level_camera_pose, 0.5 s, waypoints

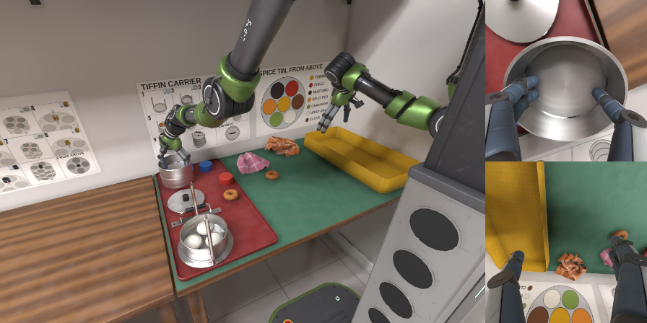R 354 336 858, -7 98 16, -84 3 -55, 126, tips 0 -75 146, 12 74 147, -12 74 147. L -306 493 827, 0 100 0, -98 0 19, 81, tips 0 49 146, 12 -49 147, -12 -49 147. Base. Camera 570, -2 50 87, 100 4 0
R588584465493598516416503445126t500500500i500500500m500500500 L424623457500600500402500519081t500500500i500500500m500500500 B500500500

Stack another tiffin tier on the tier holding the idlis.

L423620457500600500402500519126t500530491i500480495m500475494
